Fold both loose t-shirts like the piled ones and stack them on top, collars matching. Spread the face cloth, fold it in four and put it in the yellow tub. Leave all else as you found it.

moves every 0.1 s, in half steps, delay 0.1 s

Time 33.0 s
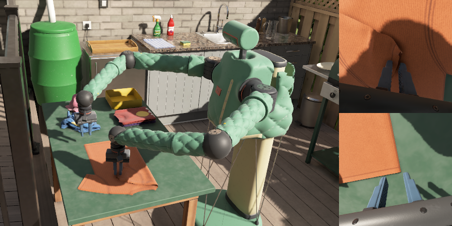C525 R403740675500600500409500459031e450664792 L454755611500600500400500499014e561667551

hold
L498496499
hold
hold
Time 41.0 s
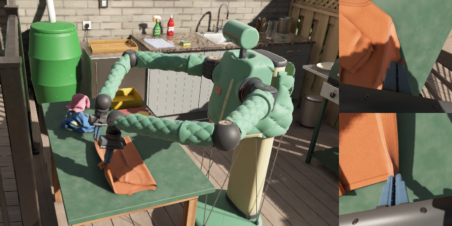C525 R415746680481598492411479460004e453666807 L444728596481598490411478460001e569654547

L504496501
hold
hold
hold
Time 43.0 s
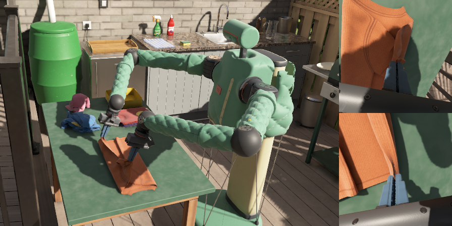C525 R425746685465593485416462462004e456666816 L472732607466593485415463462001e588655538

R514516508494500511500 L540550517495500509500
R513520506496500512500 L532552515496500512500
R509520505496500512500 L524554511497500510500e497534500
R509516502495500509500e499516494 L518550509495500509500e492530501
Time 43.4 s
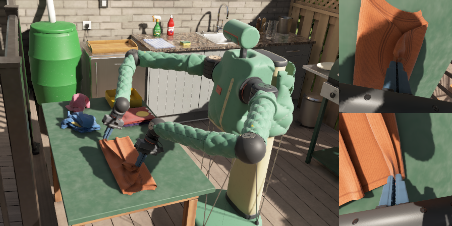C525 R427750686459589482418455464004e457669819 L480742611459590482418455463001e591662536

R506512502497500508500 L510540503497500508500e492526504
R503506502498500506500 L508530503498500506500
R502504501 L503514502
L503502502
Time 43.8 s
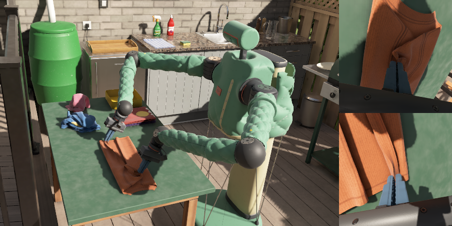C525 R428753686454586480421450465004e457672819 L482751612455587480421450464001e592667536

L502498501
hold
R502498501
hold
R503498502500500500522 L502496501500500500524
R508494503 L506494502
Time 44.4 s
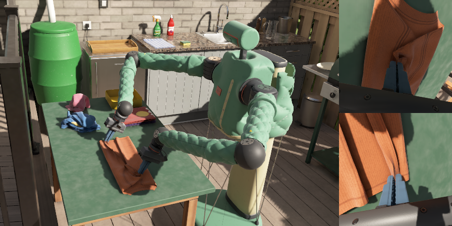C525 R428754686454586480421450465004e457672819 L482752612454587480421450464001e592667536

R511492506 L508492503
R511494506
hold
R502498501
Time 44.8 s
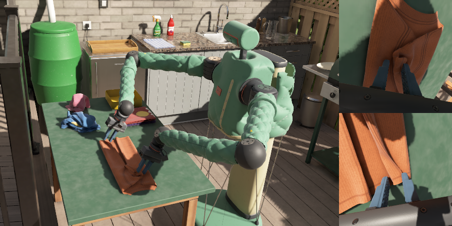C525 R430753687454586479421450465026e457672820 L483751612454587480421450464025e592667536

L502498501
hold
hold
R509496505500500497500 L508478503502496494500
R518496509501500496500 L512458507506492489500
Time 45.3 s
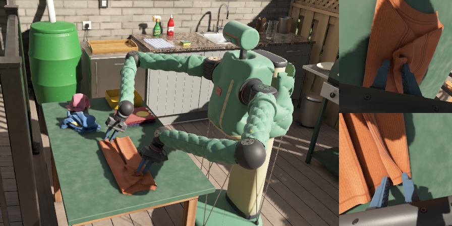C525 R430753687454586480421450465026e457672820 L483751612454587480421450464025e592667536

R526494513502500494500 L508450509512486484500
R528494512502502491500 L499456504513484480494
R527488511502506488500 L477468494513480477500
R524482509501508486500e497490495 L453478486512478479488e444484519
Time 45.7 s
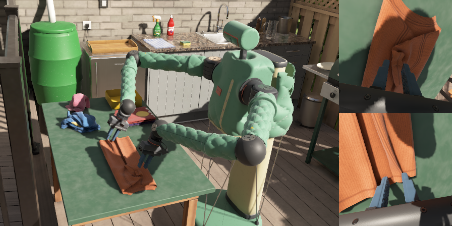C525 R434752689458588481419453465026e458671822 L484743613465592483420461454025e591663537

R521476509501510486500e497486495 L439488480509478479500e433488526
R519474508500512487500 L439492480506480482500
R523476510496520489500 L451502482506484487500
R520474511492526491503 L464506487504488495500
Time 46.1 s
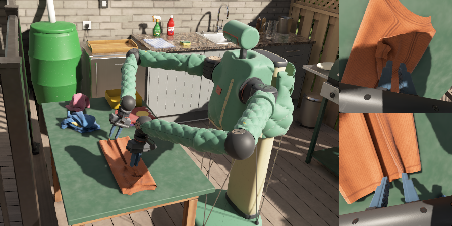C525 R438749691465592484412462470026e458669823 L473741609482597486423477440013e580660541

R521474512491530493500 L472516490501490498500
R521474509491530493504 L476520491501492498500
R520480511492530491500 L482524491501492498500
R518482509491530493500 L488524496501494498500
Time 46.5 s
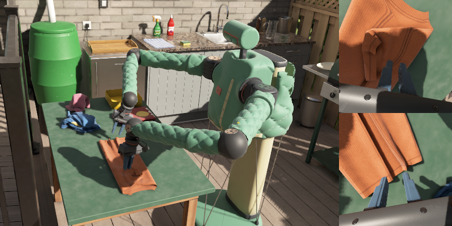C525 R442744693468593485406466491030e459669825 L466744607486598487428481434013e575662543

R520482511491530495500e502504501 L497522500501496498500
R520484511491530495500e502504501 L505518504
R521484509491528495500e500502503 L511514506
R519490508492524497500 L514514508e491516505
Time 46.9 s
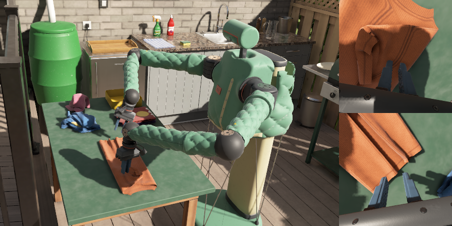C525 R445741695469594486405471513030e460669828 L464749606488598487429482431013e573663544

R515492507494520498500 L514510508
R509490505494514498500 L509502507
L509506505
R503496502500502500500
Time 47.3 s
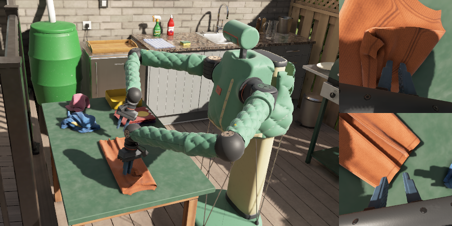C525 R448740696469594485408474528030e461669829 L467752608488598487429482431013e573665544

L503496500
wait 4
L503496500
hold
hold
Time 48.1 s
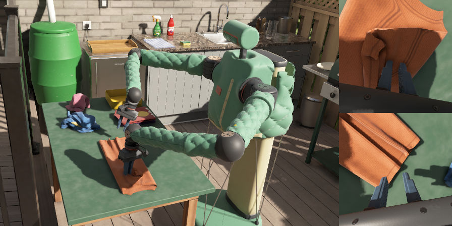C525 R449740697469594486408474529030e461669829 L467752608488598487429482431013e573665544

hold
R504498501497508498500 L509498507
R509498502494518498500 L518500516
R513498503492526497500 L529502525502500501500
R515498504491532495500 L532500530
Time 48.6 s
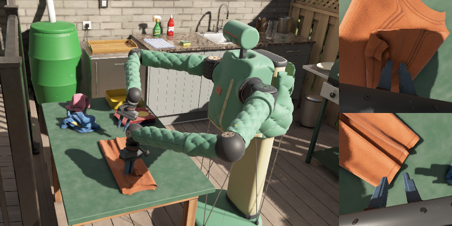C525 R449740697469594486410476535030e461670830 L468752610488598487430482431013e574665544

R515496504488534496500 L535500533
R513496506488534496500 L537500534
R512498504488534496500 L538500535
R512498504489534494500 L541500538e497502500
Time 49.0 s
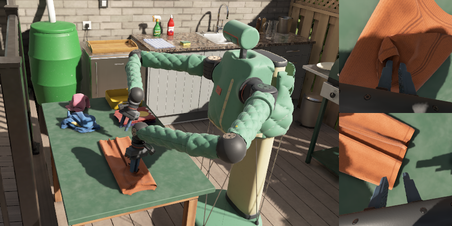C525 R452739698469594486419482556030e461673831 L475753616487598488430482431013e575666543

R512498504489532494500 L544500538
R510496503490530497500 L543498536
R510498503490530497500 L535498533
R509498502491530495500 L528496530500502500503
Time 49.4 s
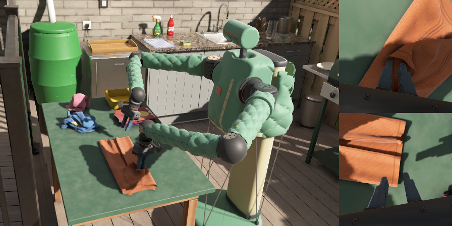C525 R453740699469594486434490574030e462675832 L483753624487598488430482431013e576666543

R506498502492526497500 L517490524502506497500
R504498501494518498500 L511480519504512495504
R504496501494516498500e498504496 L505466517505514494500
R504496501494514498503 L505456517503514492500e489480504
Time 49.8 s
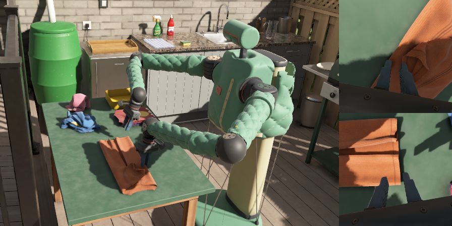C525 R454740699469594486448496585030e463677832 L487751629488599489426484434017e575666543

R504496501496512499500e498504496 L504448514503514492500e488474506
R504498501497512498500 L504448511502512494500e491476505
R504498501498510499500 L502454507502510497503e495484503
R503496500498506499500 L502466504502508497500
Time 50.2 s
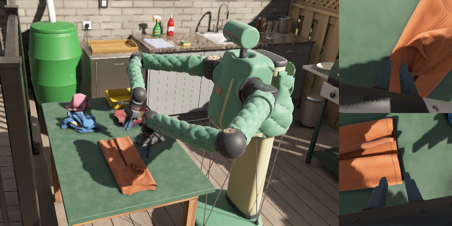C525 R455740699469594486457499590033e463678832 L487742632492599493420489441017e574661544

L502478501
hold
hold
hold
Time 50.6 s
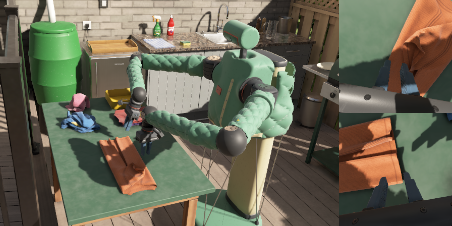C525 R455740699469594486459500591033e463678832 L487738632493600494418491444020e574659544

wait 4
L483496505503508500500
R502498497 L462492513504520498500
R502498497 L443490521507530498500
R504498498 L433490526508534499503
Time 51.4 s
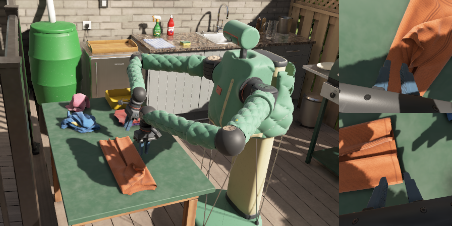C525 R455740699469594486459500591033e463678832 L483737633494600496414492449020e572659545

L428490530510538497500
R504498498 L431490529510538497505
R504500498499500502500 L432492531510538497500e442514538
L436494533510538500500
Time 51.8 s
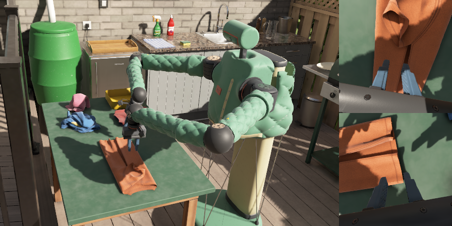C525 R455740699469594486459500591033e462678832 L469736639496600504404497472025e562660551

R504498498 L441496532510538500500
R505502497502500501500 L444496532510538497500
L444494535510538497500
R504500498 L449496536508538499504
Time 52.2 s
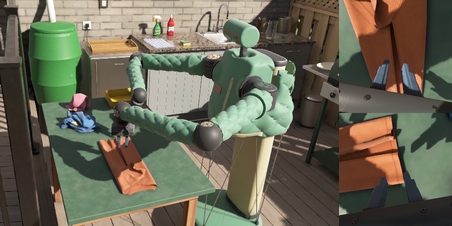C525 R456740698469594486459500591033e462678831 L456735645500599512400500499025e552663558

R504500498 L454498535510538500500
R504500498 L457494538511538499504
R505500497 L462496541510538497500
L464498545507538498500
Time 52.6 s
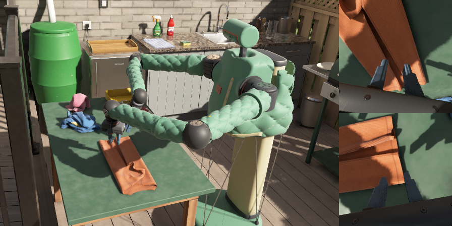C525 R456741698469594486459500591033e462678831 L445735653505598518404500526030e542666566

R502502497 L464500545505538497500
R502502497 L464502548505540497500
R502502497 L466504552505538497500
R504502498 L468508554504538495503
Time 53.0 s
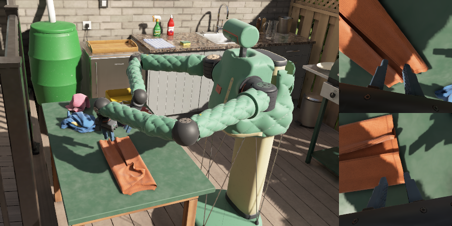C525 R456742698469594486459500591033e462679830 L437736662513597520415501552030e532669577

R504504498 L468510554504538495500
R504504498 L470512550505538497500
R504506495 L474514549505540497500
R504508495 L480518545505540497500
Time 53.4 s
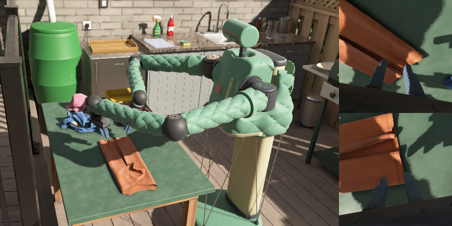C525 R456743697469594486459500591033e462679830 L429738673522596518432501573033e522673591

R504510495 L485522539505538497500
R504514498 L489526530504534495500
R504524498 L494538521502524497500
R502536497 L499548514501512498500
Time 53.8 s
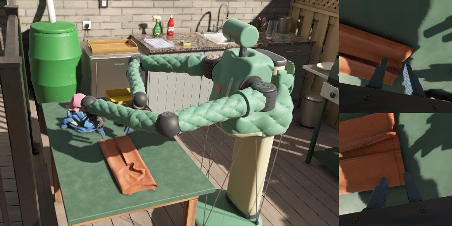C525 R456746697469594486459500591033e462681829 L425743681530594515454500589033e515676604

R502538497 L502550507
R504532498 L503542505e490524525
R503516500e498512496 L503524500e492516519
hold
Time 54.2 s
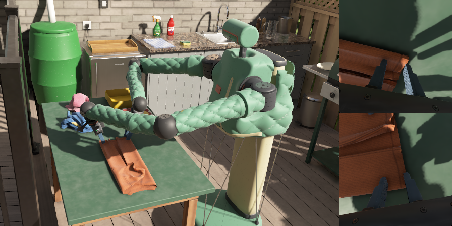C525 R456754697469594486459500591033e462685828 L425754684532594514459500591033e513681608

hold
hold
hold
hold
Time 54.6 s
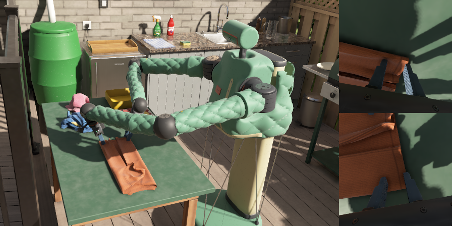C525 R456755697469594486459500591033e462685828 L425755684531594514459500591033e513681608

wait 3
R502498497 L501498498
R502500497 L501500498
R503502500 L503502500
R503504500 L504502498
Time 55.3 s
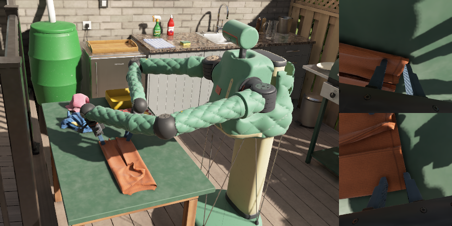C525 R456755696469594486459500591033e462685828 L425755684532594514459500591033e513681608

R503504500 L504502498
R503504500
R503504500
L501500498
L500502500
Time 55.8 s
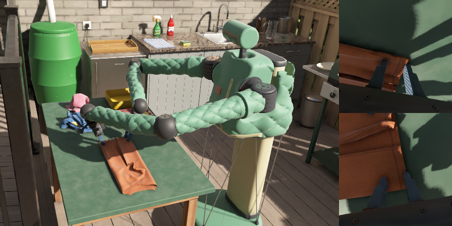C525 R457756697468594486459500591033e462686828 L425756683531594514459500591033e513682608

hold
R502502497500500500496 L504500498500500500495
R504502495 L505502497
R505502494500500500490 L505502494500500500494
